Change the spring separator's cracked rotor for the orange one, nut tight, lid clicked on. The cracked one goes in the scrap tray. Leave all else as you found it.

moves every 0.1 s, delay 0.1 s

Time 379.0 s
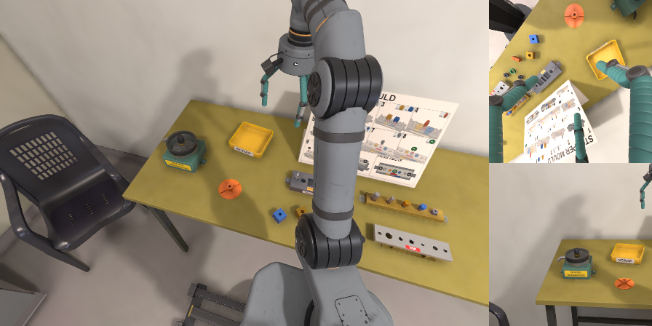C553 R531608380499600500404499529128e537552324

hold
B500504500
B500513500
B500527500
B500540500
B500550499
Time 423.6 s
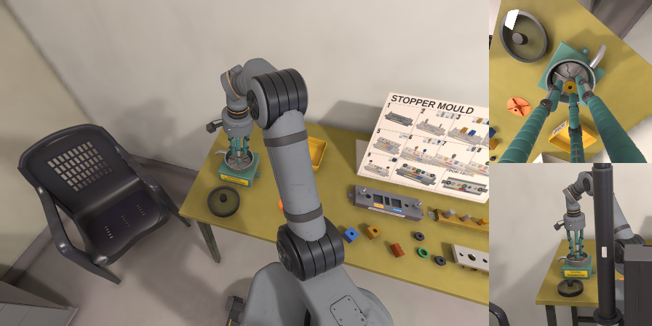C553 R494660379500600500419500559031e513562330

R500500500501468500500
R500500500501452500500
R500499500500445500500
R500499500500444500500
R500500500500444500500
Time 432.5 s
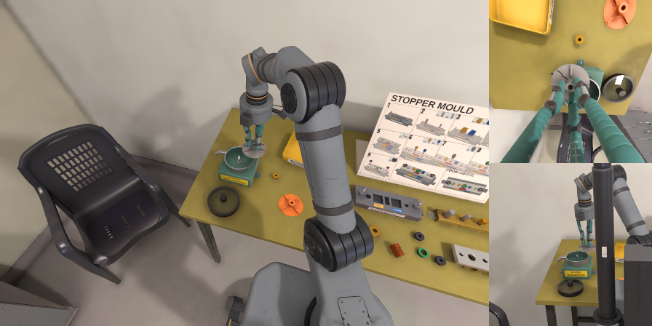C553 R510650385500600500549500413022e530560332

R551500517
R551501517
R551501517
R551503517
R550506517
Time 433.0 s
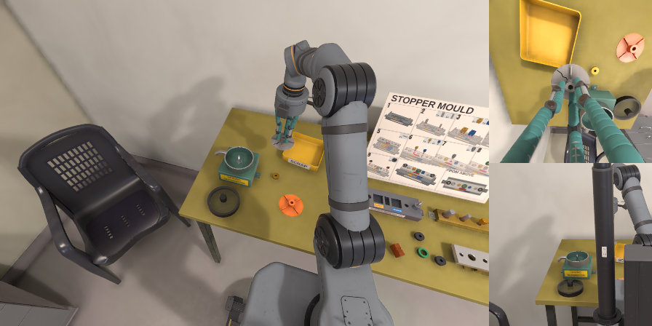C553 R538650394500600500549500413022e545563337

R548514516
R543522515
R531531511
R517536506
R506530503
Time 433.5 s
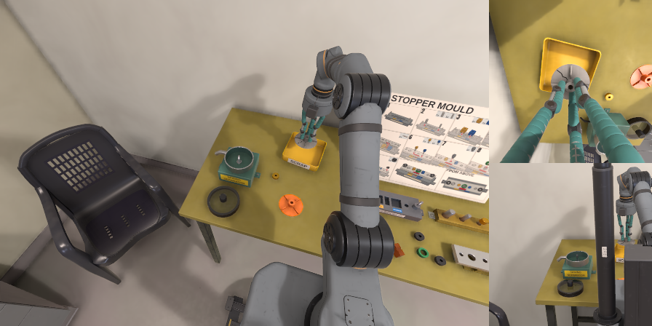C553 R562660402500600499549500413022e559572345

R500519501
R499509499
hold
hold
hold
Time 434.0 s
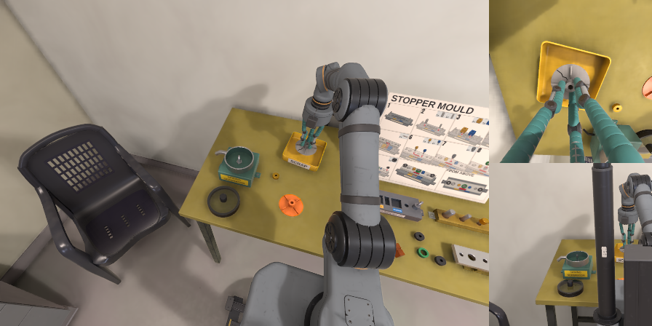C553 R564669403500600500549500413022e560576347

R499507500
R500515500
R500520500
R500520500
R500515500
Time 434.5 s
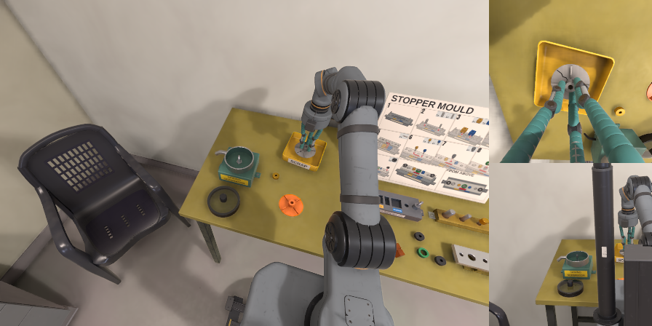C553 R563675402500600500549500413022e560578349

R500510500
R500505500
hold
hold
R500500500
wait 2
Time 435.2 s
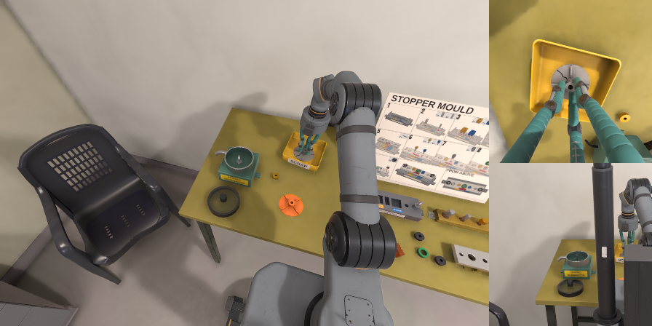C553 R563679403500600500549500413022e560580350

hold
R500500500500500500512
hold
hold
hold
hold
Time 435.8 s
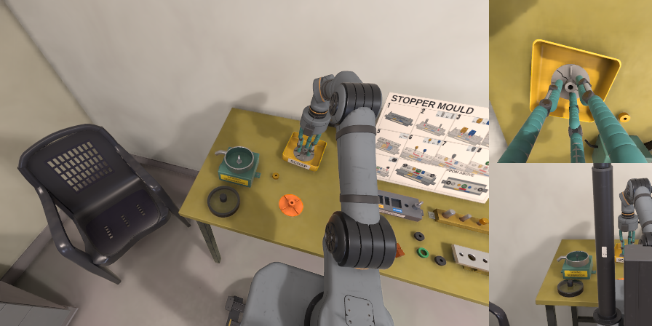C553 R563679402500600500549500413034e560580350

hold
R500491500
R499481498
R495473487
R491470473500500500510
R486476461
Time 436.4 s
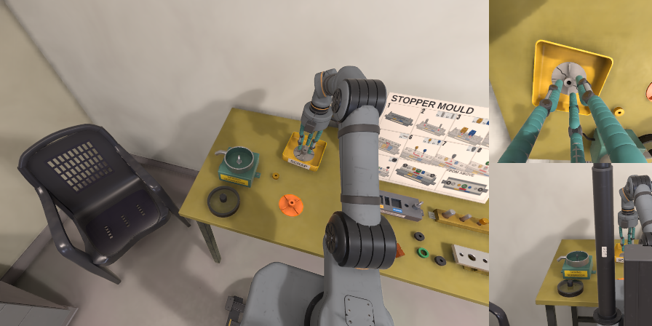C553 R562672400500600500549500413034e560574346

R483486452
R482494449
R482497448
R482499448
R481500448
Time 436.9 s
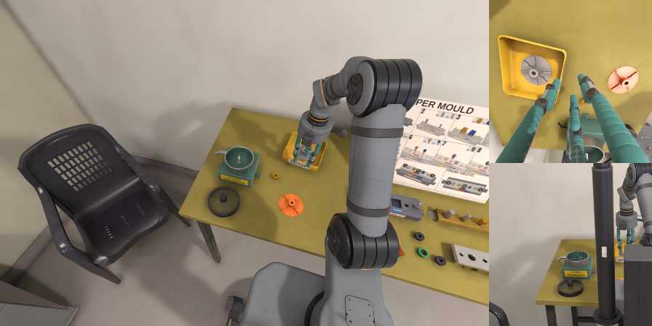C553 R554665376500600502549501413044e556555328

R481503448
R482506449
R483512452
R485517458
R490519474
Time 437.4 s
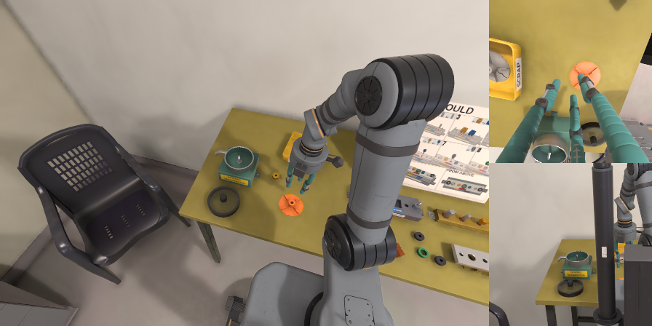C553 R545668348500600502549501413044e551546313

R497518490
R500512498
R500505499
hold
R500500500
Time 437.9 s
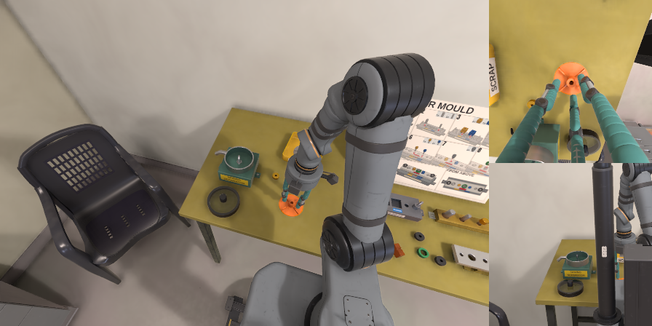C553 R542675341500600500549500413044e548548316

hold
hold
hold
R500505499
R501511499500500500491
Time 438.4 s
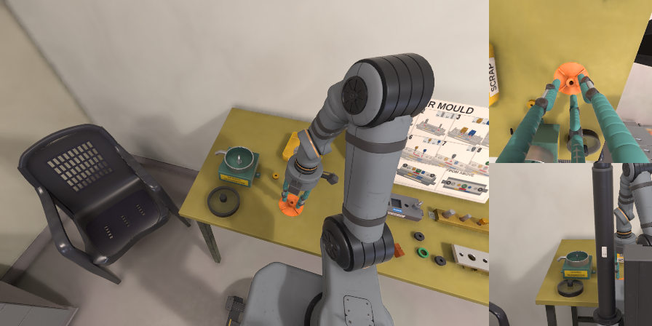C553 R542675341500600500549500413044e548548316

R501512500
R500510500
R500506500
hold
R500500500
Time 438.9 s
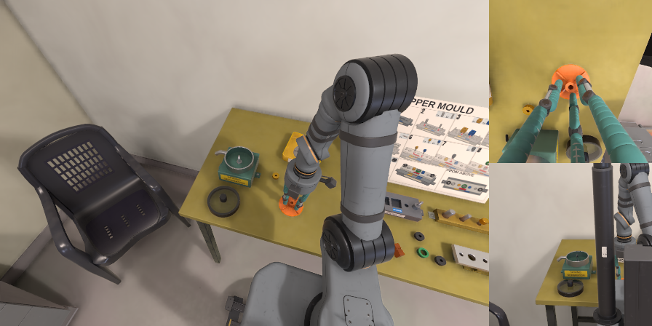C553 R542680341500600500549500413035e547551322

R500500500500500501465
hold
hold
hold
hold
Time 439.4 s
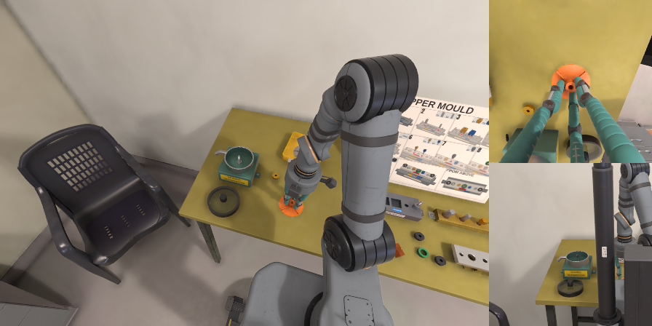C553 R542680341499600500549501413024e547551322

hold
hold
hold
hold
hold
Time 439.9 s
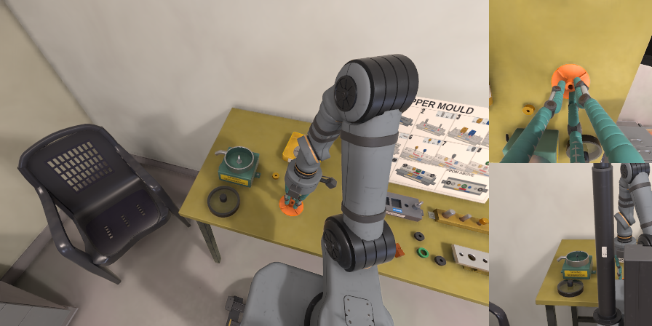C553 R542680341499600500549501413022e547551322

R500491500
R500479500
R499466501
R497457503
R489454509499500499500
